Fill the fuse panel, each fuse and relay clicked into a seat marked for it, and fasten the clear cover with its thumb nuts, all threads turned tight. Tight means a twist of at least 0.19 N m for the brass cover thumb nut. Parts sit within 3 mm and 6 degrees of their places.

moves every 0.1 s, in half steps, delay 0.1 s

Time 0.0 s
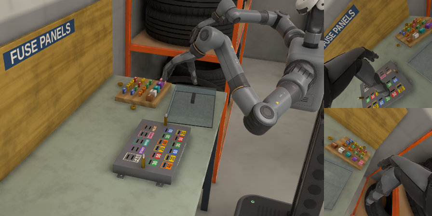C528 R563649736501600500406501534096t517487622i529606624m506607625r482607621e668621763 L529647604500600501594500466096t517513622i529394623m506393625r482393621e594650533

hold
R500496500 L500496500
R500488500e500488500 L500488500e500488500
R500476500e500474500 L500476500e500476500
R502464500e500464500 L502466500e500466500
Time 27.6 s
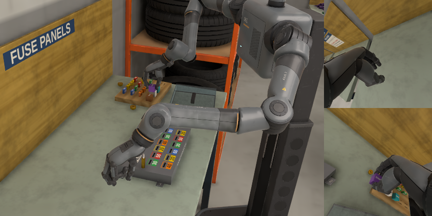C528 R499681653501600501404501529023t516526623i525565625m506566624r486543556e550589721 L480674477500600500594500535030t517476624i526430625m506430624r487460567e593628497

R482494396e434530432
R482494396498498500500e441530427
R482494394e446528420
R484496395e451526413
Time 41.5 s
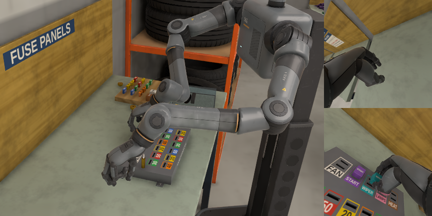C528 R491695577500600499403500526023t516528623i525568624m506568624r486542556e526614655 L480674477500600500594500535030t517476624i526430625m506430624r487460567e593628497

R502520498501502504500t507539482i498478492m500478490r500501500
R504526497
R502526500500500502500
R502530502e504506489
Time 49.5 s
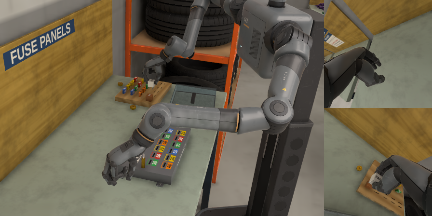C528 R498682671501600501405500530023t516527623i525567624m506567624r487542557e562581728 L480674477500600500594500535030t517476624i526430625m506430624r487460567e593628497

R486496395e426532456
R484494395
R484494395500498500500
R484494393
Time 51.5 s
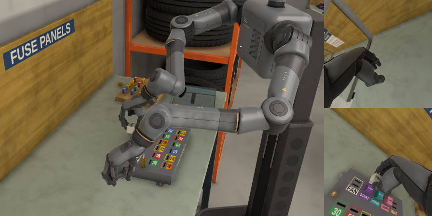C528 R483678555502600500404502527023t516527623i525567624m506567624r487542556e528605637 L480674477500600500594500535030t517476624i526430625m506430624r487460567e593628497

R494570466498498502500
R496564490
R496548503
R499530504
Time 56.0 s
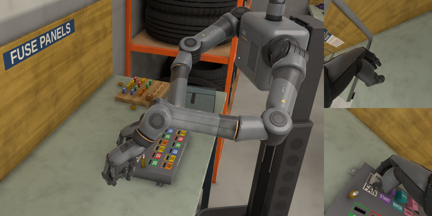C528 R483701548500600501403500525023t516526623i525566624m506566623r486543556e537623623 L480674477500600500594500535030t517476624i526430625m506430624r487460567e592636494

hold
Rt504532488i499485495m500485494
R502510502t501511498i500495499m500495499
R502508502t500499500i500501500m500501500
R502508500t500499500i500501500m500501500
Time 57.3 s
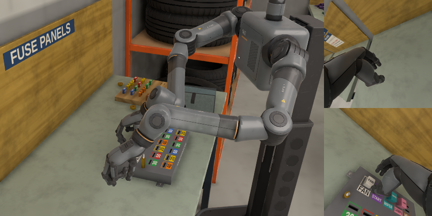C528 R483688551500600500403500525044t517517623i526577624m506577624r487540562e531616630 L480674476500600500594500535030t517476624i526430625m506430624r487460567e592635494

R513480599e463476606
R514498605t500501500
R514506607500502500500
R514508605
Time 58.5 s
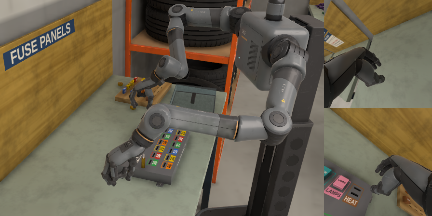C528 R490685617500600500404500528042t517518624i526576624m506577625r487540566e528605695 L480674477500600500594500535030t517476624i526430625m506430624r487460567e592636494

R513506603e554476578
R513506603
R513506603500502500500
R514506605
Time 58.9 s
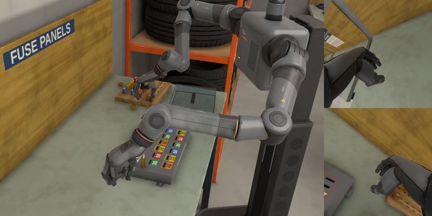C528 R493687640500600500404500529042t517518624i526576624m506577625r487540566e540600712 L480674477500600500594500535030t517476624i526430625m506430624r487460567e592636494

R513506603
R513508603502502500500
R513514599
R511524591500502498500
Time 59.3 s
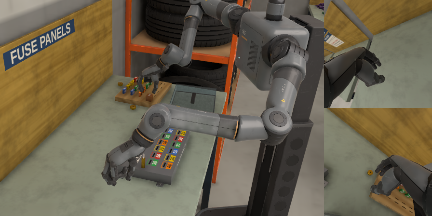C528 R495688663500600500405500530042t517518624i526576624m506577625r487540566e556594725 L480674477500600500594500535030t517476624i526430625m506430624r487460567e592636494

R508536570
R505544544500502500500e504504501
R502538522
R499526506
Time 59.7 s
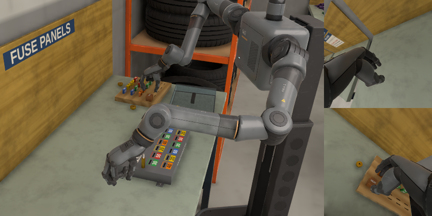C528 R497695678501600500405501531042t517518624i526576624m506577625r487540566e564592729 L480674477500600500594500535030t517476624i526430625m506430624r487460567e592636494

hold
R502502500
R502500500
hold
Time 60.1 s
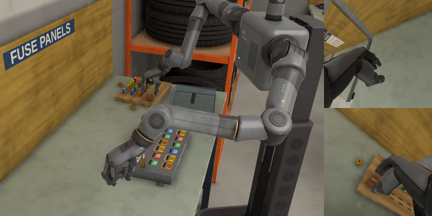C528 R497699679501600500405501531042t517518624i526576624m506577625r487540566e563594729 L480674477500600500594500535030t517476624i526430625m506430624r487460567e593636494

hold
R498514498
R498528498t500503500i500498500m500497500
R500530500502500498500t500505500i500496500m500495500
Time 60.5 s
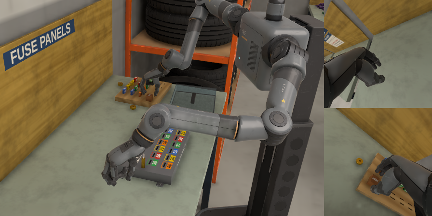C528 R497701679501600500405501531042t517518624i526576624m506577625r487540566e562594728 L480674477500600500594500535030t517476624i526430625m506430624r487460567e593636494

R498522500m500495500
R500512500t500505500i500496500m500495500
Rt500504500i500496500m500495500
Rt500504500i500496500m500495500
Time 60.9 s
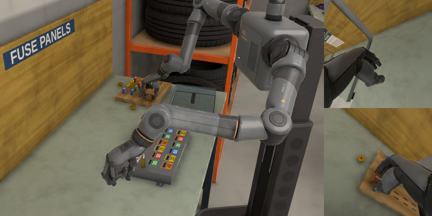C528 R497705679502600501405501531032t517523624i526572624m506571625r487540566e560597727 L480674477500600500594500535030t517476624i526430625m506430624r487460567e593636494

Rt500504500i500496500m500494500
Rt500500499i500496501m500499500
Rt501508498i500498499m500496498
Rt502524492i499490497m500488495r500500498
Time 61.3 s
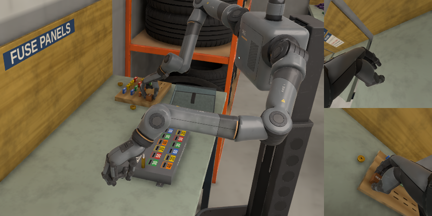C528 R497705679502600501405501531028t517524624i525568625m506568625r487540566e560597727 L480674477500600500594500535030t517476624i526430625m506430624r487460567e593636494

Rt505538484i499483494m500481491r500500497
Rt505541481i498480493m500479490
Rt505539482m500478490r500500497
R500498500i498479493r500500497
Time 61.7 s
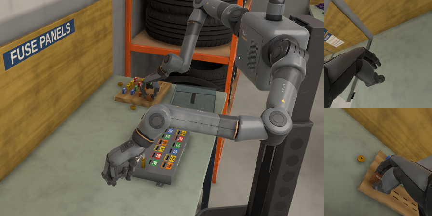C528 R497705679502600501405501531023t517528623i525568624m506568625r487540564e560597727 L480674477500600500594500535030t517476624i526430625m506430624r487460567e592636494

R500486500
R500468500r500500497
R500440498
R498420490
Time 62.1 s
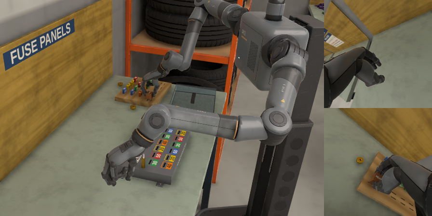C528 R497700679502600500405502531023t516528623i525568624m506568625r487540560e561595728 L480674477500600500594500535030t517476624i526430625m506430624r487460567e592636494

R500418465500498500500t506539482r500501498
R500428439
R500452415500498500500e460498482
R499476401r500501499
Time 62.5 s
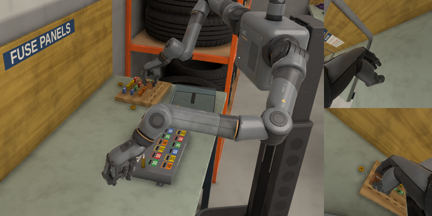C528 R497683670501600500405501530023t516528623i525568624m506568625r487541558e565589729 L480674477500600500594500535030t517476624i526430625m506430624r487460567e592636494

R498488395500498500500
R498492395
R500490394500498500500r500501499e421522442
R501488396e426520437
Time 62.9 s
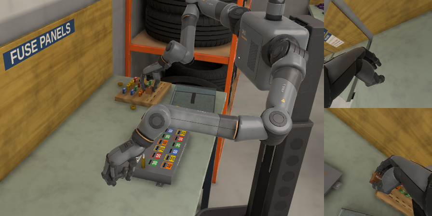C528 R497681649501600500404501529023t516528623i525568624m506568625r487542557e549594720 L480674477501600500594500535030t517476624i526430625m506430624r487460567e593635494

R500488394498498500500e431518429
R500490394498498500500
R500492392
R501500398500498500500
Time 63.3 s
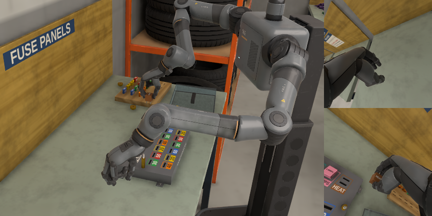C528 R498678623501600500404501528023t516528623i525568624m506568625r486543556e534598704 L480674477500600500594500535031t517476624i526430625m506430624r487460567e593635494

R500528417500496500500e463528425
R501556437e475538437
R500568465498498500500e486538456
R501564492
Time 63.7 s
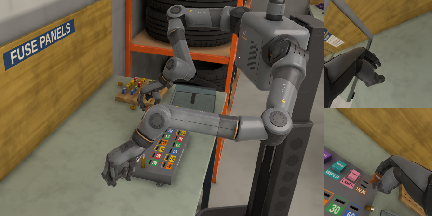C528 R498686606502600500403501526023t516528623i525568624m506568625r486543556e525606687 L480674476500600500594500535031t517476624i526430625m506430624r487460567e593635494

R500546502
R500526502
R502514502
hold
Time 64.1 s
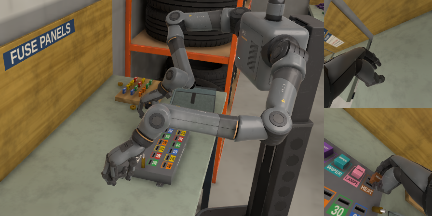C528 R498695606501600499403501526023t516528623i525568624m506568625r486543556e525611684 L480674477500600500594500535031t517476624i526430625m506430624r487460567e592636494

hold
hold
R498508500498498500500
R498520498
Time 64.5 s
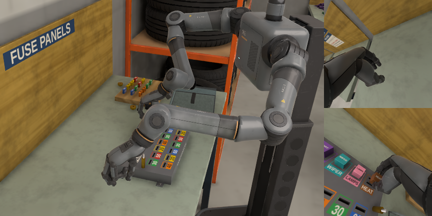C528 R498696605501600499403501525023t516528623i525568624m506568625r486543556e525612684 L480674477500600500594500535031t517476624i526430625m506430624r487460567e592636494

R500526500
R500526500
R500528500
R502530500
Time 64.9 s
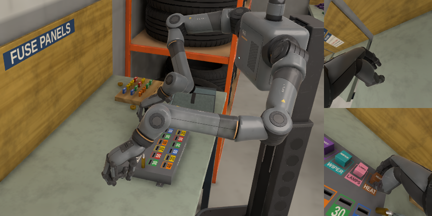C528 R498700605501600498403501525023t516528623i525568624m506567624r486543556e525615683 L480674477500600500594500535031t517476624i526430625m506430624r487460567e592636494

R500534502
R500534502
R500534502
R500532502e498504490
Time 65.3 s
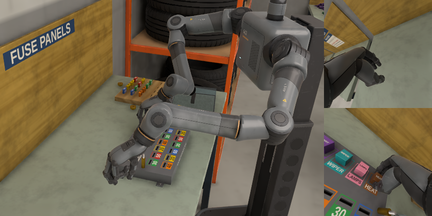C528 R498702605499600498403500525023t516528623i525567624m506567624r486543556e525616683 L481674477500600500594500535031t517476624i526430625m506430624r487460567e592636494

R500518502e500500498
R500506502e500498502
R500504502
hold
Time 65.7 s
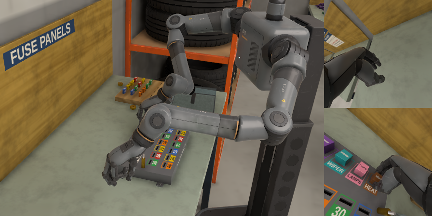C528 R498701605501600498403501525023t516527623i525567624m506567624r486543556e525615683 L480675477500600500594500535031t517476624i526430625m506430624r487460567e593636495

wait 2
R500504500t504531488i499485496m500484494
R500502500t501511497i500495499m500494498
R500500500t500499500i500501500m500501500
Rt500499500i500501500
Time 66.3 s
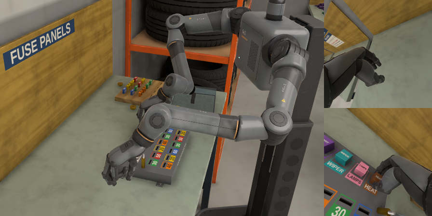C528 R498701605501600499403501525025t516526623i525568624m506568624r486543556e525615683 L480674477500600500594500535031t517476624i526430625m506430624r487460567e593635494

R500498500t500499500i500502500m500502500
R502494500t500499500i500502500m500502500
R500478502t500494500i501506500m500505500r500499502
R501458504t501491500i501509500m500508500r500499505
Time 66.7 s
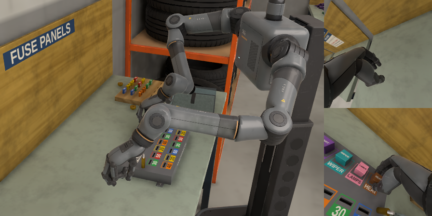C528 R498700605501600499403502525030t516524623i526571625m506571625r486543556e525615683 L480674477500600500594500535031t517476624i526430625m506430624r487460567e593635494

R500432512t501493500i501506500m500506500r500497506
R500416526t501504500i500496500m500496500r500498508e506448537
R502430557t500506500i499490500m500495500r500499506e518444558
R502458585i499490500m500495500e536460579
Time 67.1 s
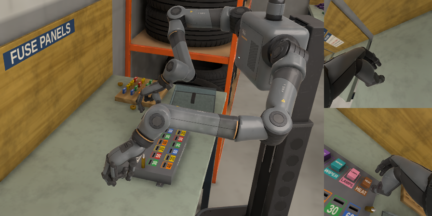C528 R498685609501600498403501525038t517520623i526575625m506574625r487540564e526607689 L480674477500600500594500535031t517476624i526430625m506430624r487460567e593635494

R501484603500502500500t500504500i500495500m500495500e550470589
R502502609i500498500m500495500e557472586
R502508607502502500500e562478577
R502508607i500498500m500499500e569478571
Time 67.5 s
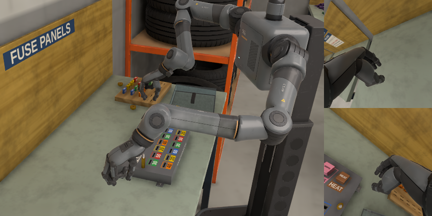C528 R498682629501600498403501526027t517525623i525567625m506568625r487540567e536599707 L480674477500600500594500535031t517476624i526430625m506430624r487460567e592635495

R502508605t500508498i500495499m500496498r500500498e574474566
R502506607500502500500t499500500i500499500m500499500r500500501e576470556
R500506609t500506499i500497499m500496499r500500499
R502508607500502500500t500498501i500503500m500502501r500500501
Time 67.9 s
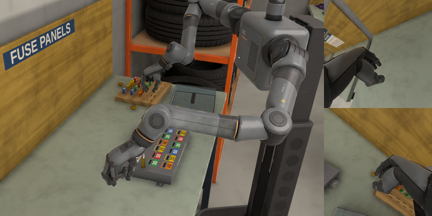C528 R498684656501600499404501527020t517528623i525564624m506565624r487540566e552593722 L480674477500600500594500535031t517476624i526430625m506430624r487460567e592635494

R502508607
R500506608i500503501
R500506608500502500500
R502506607
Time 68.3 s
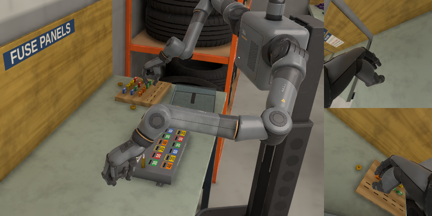C528 R498685680501600499404501528023t517528623i525567624m506567624r487540567e569587730 L480674477500600500594500535031t517476624i526430625m506430624r487460567e592635494

R502506605502502500500
R502506605
R500506608500502500500
R500508608
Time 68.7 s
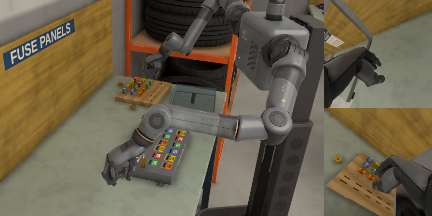C528 R498687703501600500404501529023t517527623i525567625m506567624r487540567e581582732 L480674477500600500594500535031t517476624i526430625m506430624r487460567e593635494

R502514605500502500500
R502522595
R502536573500502502500
R502546546
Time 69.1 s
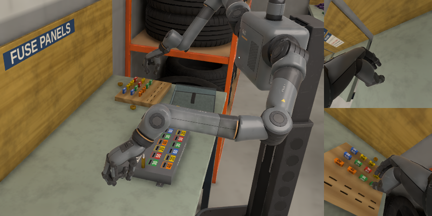C528 R498691725501600499405501530023t517527623i525567625m506567624r487540567e585580732 L480674477500600500594500535031t517476624i526430625m506430624r487460567e593635494

R500540522502502500500
R499526506
R500512500
hold
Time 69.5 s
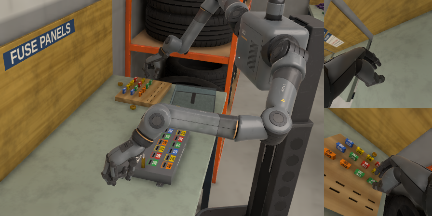C528 R497698730501600500405501531023t517527623i525567625m506567624r487540567e580584733 L480674477500600500594500535031t517476624i526430625m506430624r487460567e593635494

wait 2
R500500500
hold
R500502500
R500510500
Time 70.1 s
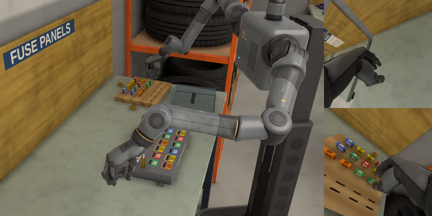C528 R498698730501600500405501531023t517527623i525567625m506567624r487540567e580584733 L480674477500600500594500535031t517476624i526430625m506430624r487460567e593635494

R500518500
R498526500
R498530498502500500500t500502500i500497500m500497500
R498524498t500504500i499494500m500495500
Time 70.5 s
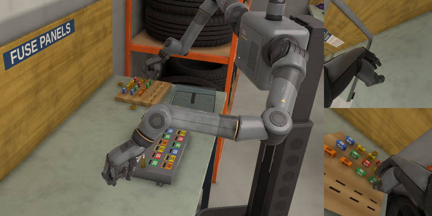C528 R497702729501600500405501531023t517527623i525567625m506567624r487540567e578586733 L480674477500600500594500535031t517476624i526430625m506430624r487460567e592635494

R500514498t500504500
R500506500t500504500i499494500m500495500
Rt500503500i499494500m500495500
Rt500503500i499494500m500495500
